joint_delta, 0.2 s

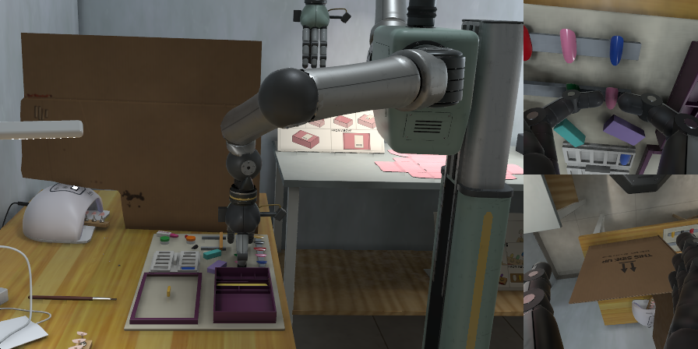R joints 10 135 42 138 -72 65 75, 279 -250 433, 0 0 -100, 0 100 0, 126, tips 0 -75 145, 23 74 147, 0 74 147, -23 74 147. L joints 88 40 -111 113 -68 -10 77, 441 173 13, 0 -3 -100, -8 100 -3, 13, tips 0 16 128, 23 -102 129, 0 -14 131, -23 -102 129. Torso joints 681. Base. Camera 385 1426 565, 1 -96 -27, -100 -2 3

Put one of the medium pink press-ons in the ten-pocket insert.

R499501500499500499500500 L498500499497503499497496t500497501i500500500m500504500r500500500 B500500500
